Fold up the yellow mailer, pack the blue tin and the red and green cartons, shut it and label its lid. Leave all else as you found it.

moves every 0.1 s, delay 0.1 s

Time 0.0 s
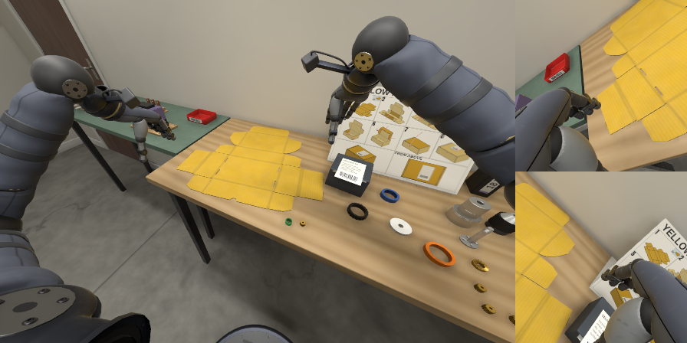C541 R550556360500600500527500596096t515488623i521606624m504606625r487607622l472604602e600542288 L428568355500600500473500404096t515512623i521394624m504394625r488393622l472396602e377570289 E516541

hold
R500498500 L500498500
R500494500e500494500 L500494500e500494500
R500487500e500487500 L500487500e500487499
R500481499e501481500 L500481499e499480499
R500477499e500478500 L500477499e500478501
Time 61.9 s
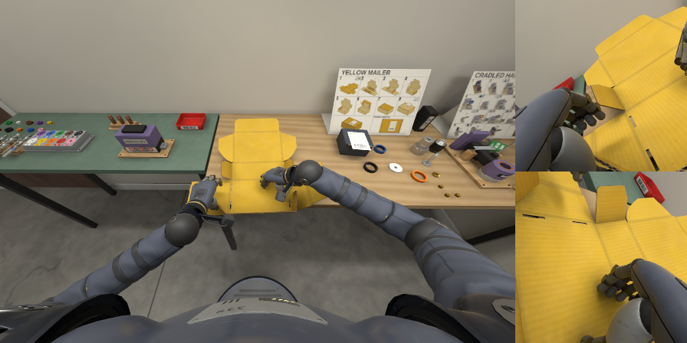C552 R514645339500600500426500567059t514510624i521583625m504584625r487586621l472588609e601605283 L466634329511593536502536407063t513493624i521415625m504415625r488414622l472412609e396618245 E500552

L543506503486501507500t504499501
L538508496490501509500e544512530
L529507493494500508500e532507519
L515505495t503501500
hold
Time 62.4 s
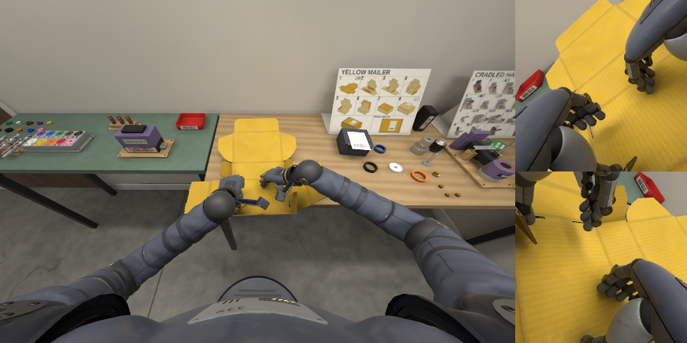C552 R514645339500600500426500567059t514511624i521584625m504585625r487586621l472588609e601605283 L485637329502599515497515401060t515490625i521415625m504415625r488414622l472412609e418625263 E500552

Lt501502500
L499501504500502500500
L497502513502507500500t500502500
L493502520505512500500t499502499
L489502518505513499500
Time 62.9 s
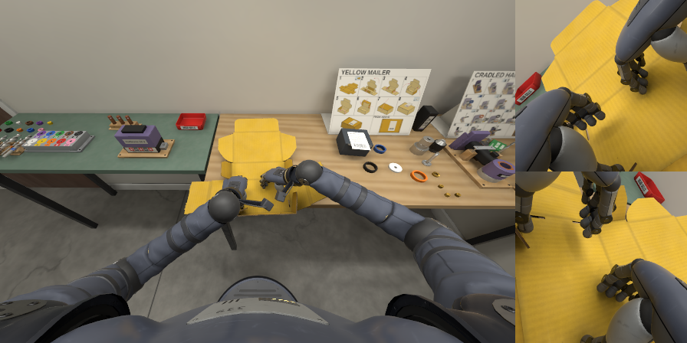C552 R514645339500600500426500567059t514511624i521584625m504585625r487586621l472588609e601605283 L485637332501599516491516402062t517491625i521415625m504415625r488414622l472412609e414623265 E500552

L484501511504512499500
L476498503503513499500t499501500
L468496495502514499500t499500500
L461495491502515499500
L462495490502514499500
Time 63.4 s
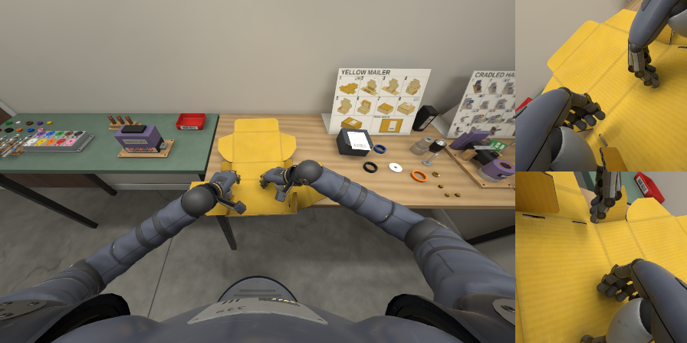C552 R514645339500600500426500567059t514511624i521584625m504584625r487586621l472588609e601605283 L475636334507597521470522407063t516493624i521415625m504415625r488414622l472412609e397615260 E500552

L477497494501508499500
hold
L501501502
hold
hold
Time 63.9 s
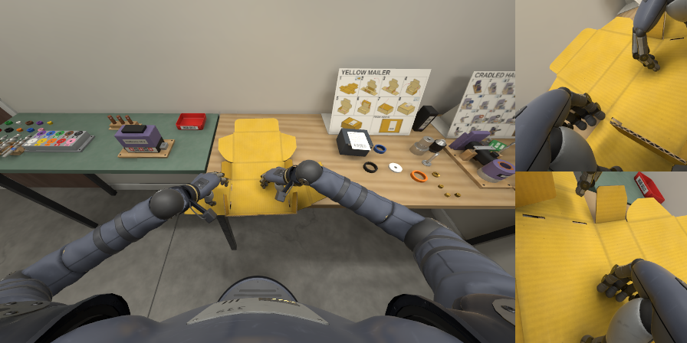C552 R514645339500600500426500567059t514511624i521584625m504584625r487586621l472588609e601605283 L465635331511597522459525412063t515493624i521415625m504415625r488414622l472412609e383605254 E500552

Le502503499
Le510513491
Le518523484
Le524527481
Le527527481
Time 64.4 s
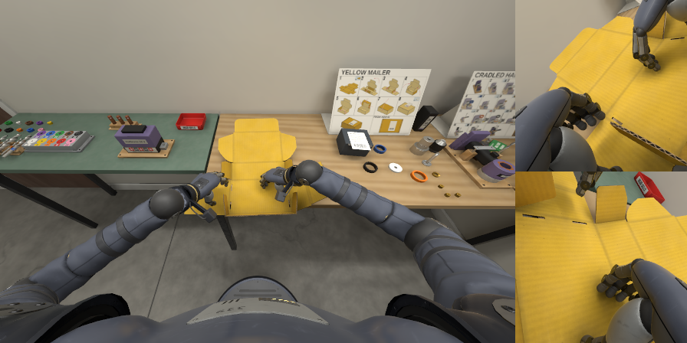C552 R514645339500600500426500567059t514511624i521584625m504584625r487586621l472588609e601605283 L465635331511597522459525412063t515493624i521415625m504415625r488414622l472412609e387610251 E500552

Le530526482
Le532525483
Le524517488
hold
L500501502
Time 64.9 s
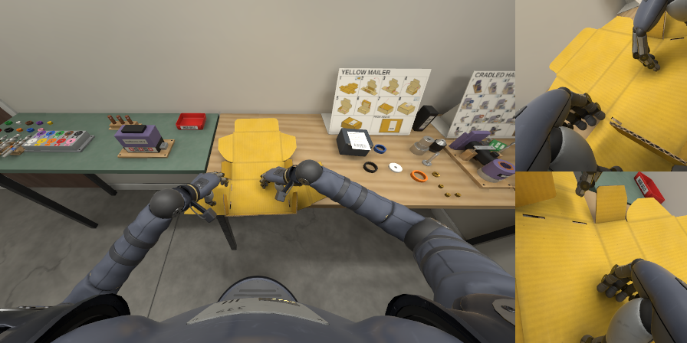C552 R514644339500600500426500567059t514511624i521584625m504585625r487586621l472588609e601605283 L465635331511597522459525412063t515493624i521415625m504415625r488414622l472412609e401622242 E500552

hold
hold
L483497495501507499500t500499500
L466492487503514497500t500498500i500501500r500501500l500501500
L458491483505518495500
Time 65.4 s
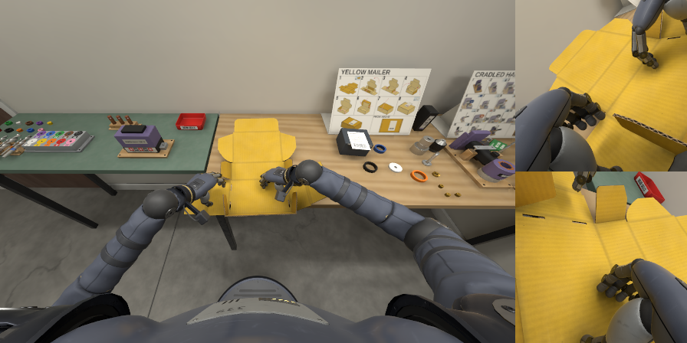C552 R513645339500600500426500567059t515511624i521584625m504584625r487586621l472588609e600605283 L460634329513597523453526416062t515492624i521415625m504415625r488414622l472412609e397620240 E500552

L461493484505518495500t500498500e441432477
L469497487504515496500i500501500m500501500r500501500
L478501490502512496500
L481504491502511496500i500501500r500501500l500501500e476450501
L480506491502511497500m500501500e488471495
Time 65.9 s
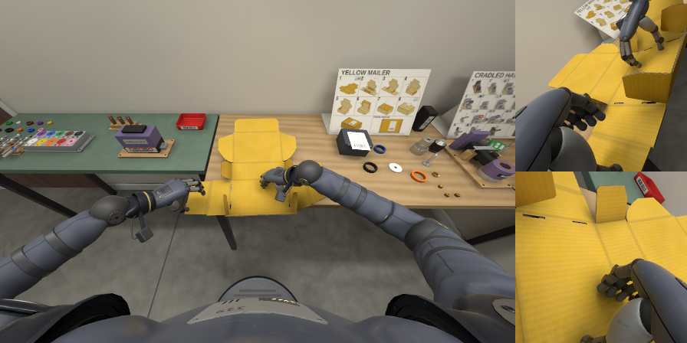C552 R514645339500600500426500567059t514511624i521584625m504584625r487586621l472588609e601605283 L444632321527593524434536434060t515490624i521416625m504416625r488415622l472413609e370587231 E500552

L480508491503512497500e502501484
L482508490503513496500e512522477
L482510488504514495500t500497500i500501500r500501500l500501500
L479515486505513494500t500492500i500503500m500501500
L477523485506510491500t500498500i500501500m500500501r500503500l500502500
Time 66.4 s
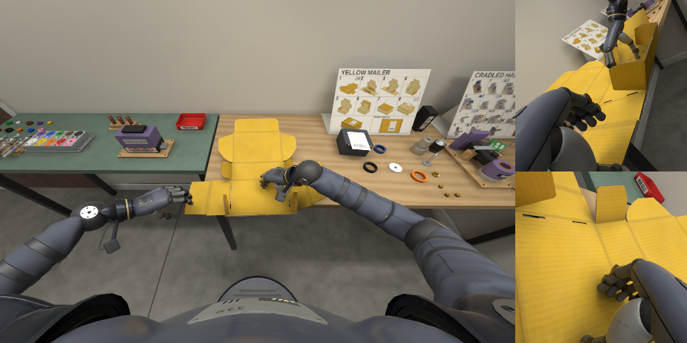C552 R514645339500600500426500567059t514511624i521584625m504584625r487586621l472588609e601605283 L434636315539589523424545453057t515489624i521417625m504416625r488416622l472415609e371587223 E500552

L478531485508505488500t500493500i500504500m500503500
L481535486508501487500t500501500i500501500m501500500l500502500
L486534490506499488500i500501500m500503500
L493531496505499490500e520524502
L501533502504500492500e519523511
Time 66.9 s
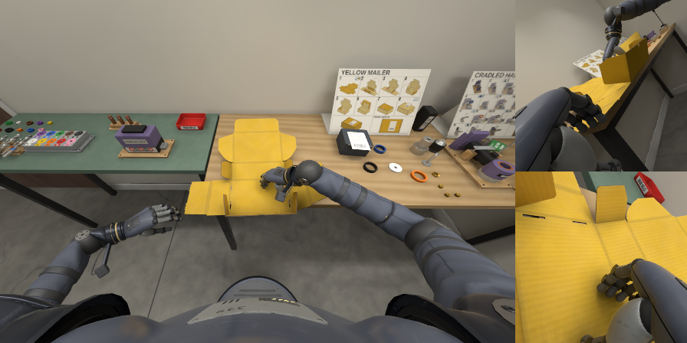C552 R514645339500600500426500567059t514511624i521584625m504584625r487586621l472588609e601605283 L425651307558575532434566464051t515485624i521420625m504418625r488419622l472417609e387605213 E500552

L508532506504500493500e519523516
L513526509503501495500
L516518510501501498500
L522511512500501499500
L523501512500502500500
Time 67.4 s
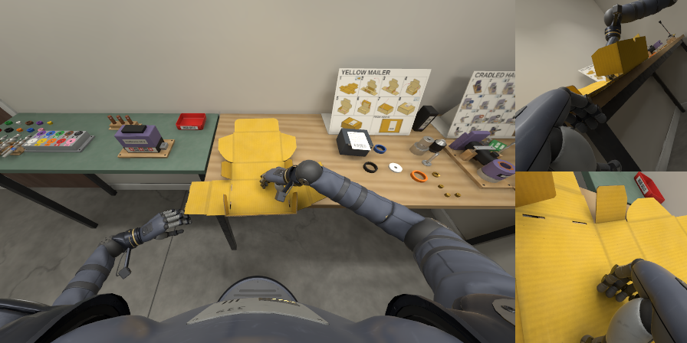C552 R514645339500600500426500567059t514511624i521584625m504584625r487586621l472588609e601605283 L430664311565567535441574469051t515486624i521420625m504420625r488419622l472417609e396616220 E500552

L515483509500503501500
L508466506499504500500
L508457504500506499500m500499500e482486500
L512456505500507499500
L518457506500508498500
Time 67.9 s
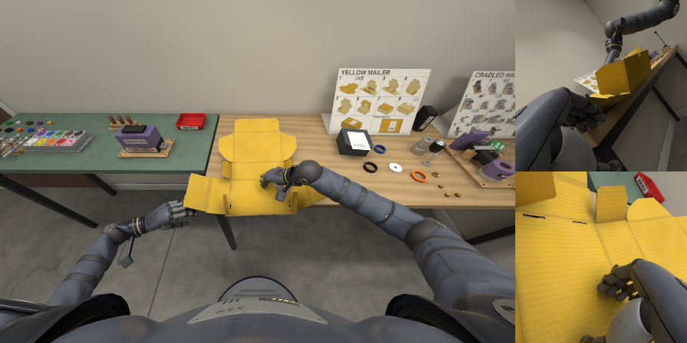C552 R514645339500600500426500567059t514511624i521584625m504584625r487586621l472588609e601605283 L438650314568566530439575474051t515486624i521420625m504420625r488419622l472417609e393615222 E500552

L523459507501509498500
L528462508501510497500
L531467509501510497500e496500522
L532474509500509497500e499502525
L534481509500509498500m501498500e504505525
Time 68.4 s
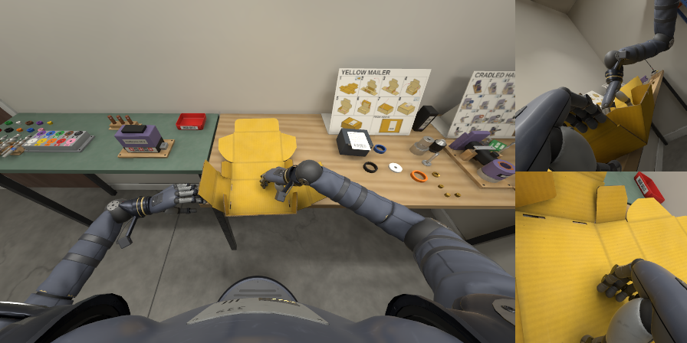C552 R514645339500600500426500567059t514511624i521584625m504584625r487586621l472588609e601605283 L452630317575563519439578485051t515486624i521420625m504420625r488419622l472417609e389612230 E500552

L538490508500508498500e510509524
L538496507500506499500m500499500
L532499506500504500500m500501500
L523500505500503500500
L512501504i500498500m500501500
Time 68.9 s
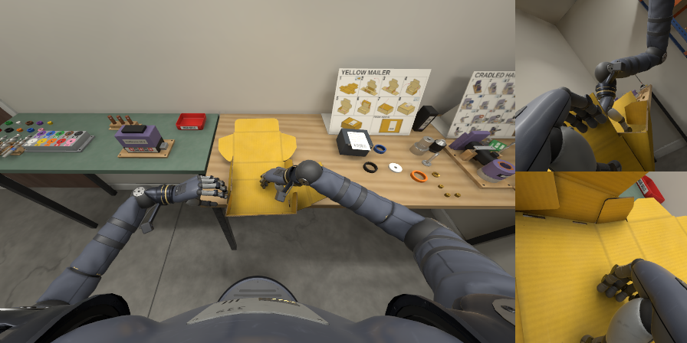C552 R514645339500600500426500567059t514511624i521584625m504584625r487586621l472588609e601605283 L469625319578562510439579492051t515486624i521421625m504419625r488419622l472417609e393616241 E500552

hold
Li500497500
L501496502499498503500t500501500i500497500m500499500l500499500
L501485502497494511500i500496500
L501474502494490519500t500502500i500496500r500499500l500498500
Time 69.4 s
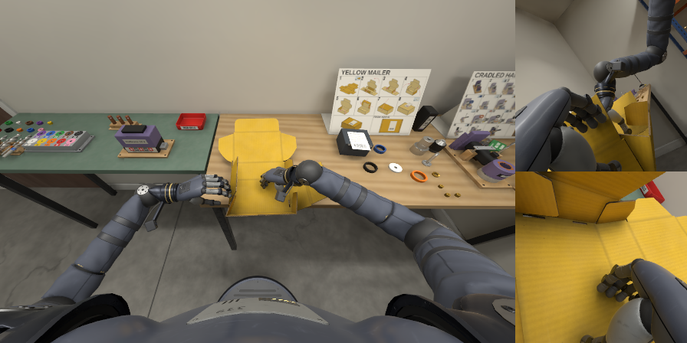C552 R514645339500600500426500567059t514510624i521584625m504584625r487586621l472588609e601605283 L471624320576564510436577491052t515486624i521420625m504419625r488419622l472417609e394616243 E500552

L502466503492487524500i500496500
L502463503492486526500t500502500i500496500m500499500r500498500e457441530
L502464503492486525500
L502467503492486523500m500498500l500499500
L502472504493487520500i500501500
